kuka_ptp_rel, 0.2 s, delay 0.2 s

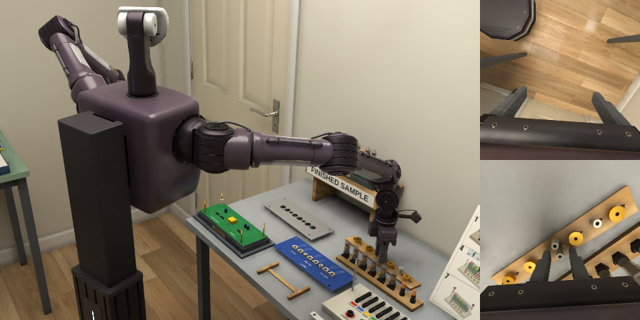R joints 85 47 -123 51 -58 19 -28, 543 -480 831, 0 0 -100, -78 -62 0, 30. L joints -11 127 -28 110 -40 21 115, 344 508 967, 0 0 -100, 0 100 0, 110. Torso joints 776. Base. Camera -716 -944 1741, 70 57 -42, 63 -77 1

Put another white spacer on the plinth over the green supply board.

R: PTP_REL {A1 -0.04, A2 0.04, A3 0.07, A4 0.20, A5 0.05, A6 -0.15, A7 0.13}
R: GRIP(0.2)
